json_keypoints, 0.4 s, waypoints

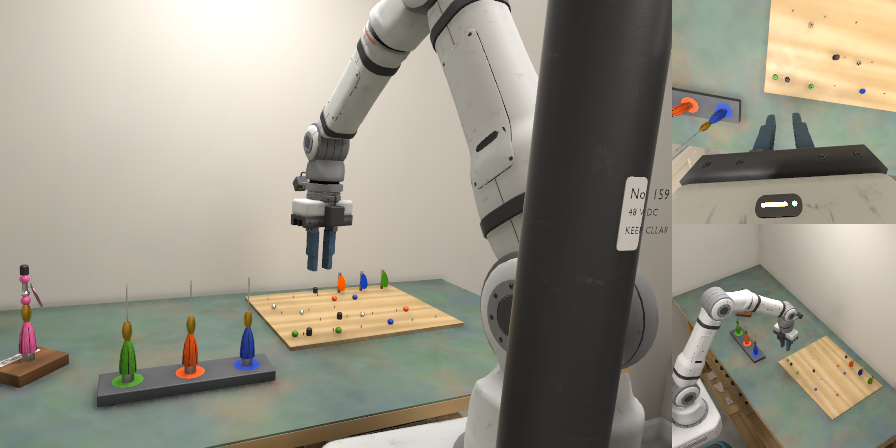R 574 52 166, -1 1 -100, 32 -95 -1, 24. Base. Camera -245 342 376, 92 -36 -15, -35 -93 6
{"arm": {"points": [574.9, 50.9, 285.9, 566.4, 72.7, 166.2, 580.7, 31.2, 165.6]}, "base": [0.0, 0.0, 0.000]}

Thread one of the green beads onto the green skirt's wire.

{"arm": {"points": [606.0, -4.6, 194.4, 595.5, 14.4, 74.4, 615.7, -24.6, 74.4]}, "base": [0.2, 0.0, 0.000]}
